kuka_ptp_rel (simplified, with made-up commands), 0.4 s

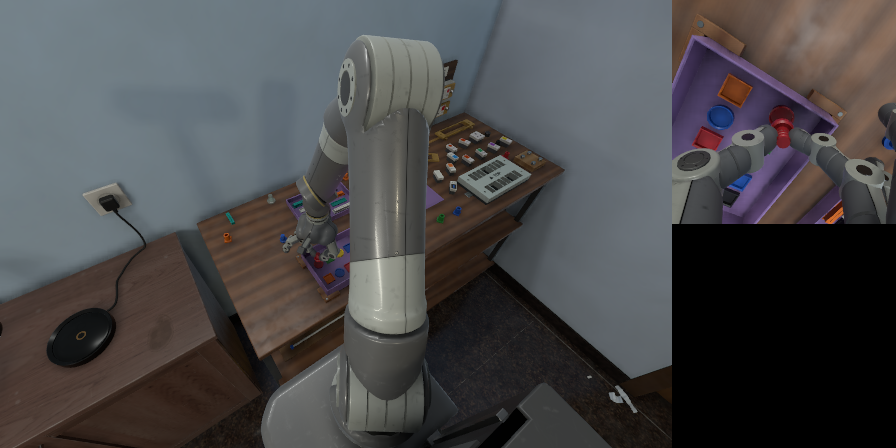R joints 35 31 18 124 -25 29 -41, 483 -135 66, 4 2 -100, 87 49 5, 7, tips 0 -18 175, 30 95 176, 0 13 177, -30 94 177. Torso joints 817. Base. Camera 5 113 842, 54 -36 -76, -55 -83 0

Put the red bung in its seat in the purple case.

PTP_REL {A1 -0.81, A2 1.72, A3 -0.97, A4 -0.33, A5 -0.41, A6 -1.60, A7 1.05}
GRIP(0.0)
